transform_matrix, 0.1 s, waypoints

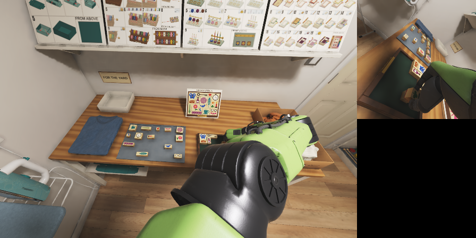R 125 -622 90, 12 -18 -98, 90 44 3, 12, tips 14 26 125, 15 63 125, 7 44 72, -10 40 63. Base. Head -52 49. Camera 105 -62 827, 41 -52 -75, -78 -62 0
matrix: -0.426 0.896 0.125 0.125 0.878 0.443 -0.183 -0.622 -0.219 0.032 -0.975 0.090; gripper: 0.012; thumb: 0.014 0.026 0.125; index: 0.015 0.063 0.125; middle: 0.007 0.044 0.072; ring: -0.010 0.040 0.063
base: 0.000 0.000 0.000
head: -0.901 0.851

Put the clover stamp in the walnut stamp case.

matrix: -0.423 0.897 0.125 0.123 0.879 0.440 -0.184 -0.622 -0.220 0.032 -0.975 0.091; gripper: 0.000; thumb: 0.014 0.029 0.124; index: 0.015 0.061 0.125; middle: 0.006 0.044 0.073; ring: -0.010 0.040 0.064
base: -0.037 -0.001 0.069
head: -0.898 0.851
